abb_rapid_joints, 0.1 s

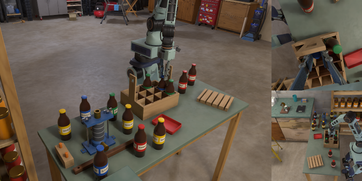R joints 18 24 -25 124 18 35 -138, 328 -248 176, 0 0 -100, 99 -13 0, 27. Torso joints 432. Base. Camera 1082 -1294 779, -60 63 -49, 71 70 5
MoveAbsJ [17.9,23.8,-25.0,124.5,17.5,35.0,-138.0], vmax, fine, tool0;
g_MoveTo 27.4;
Set_torso [432.0];
Set_base [0.0,0.0,0.0];

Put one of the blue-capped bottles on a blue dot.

MoveAbsJ [18.0,24.0,-24.9,124.7,17.6,34.7,-138.1], vmax, fine, tool0;
g_MoveTo 57.6;
Set_base [-0.2,0.0,0.0];
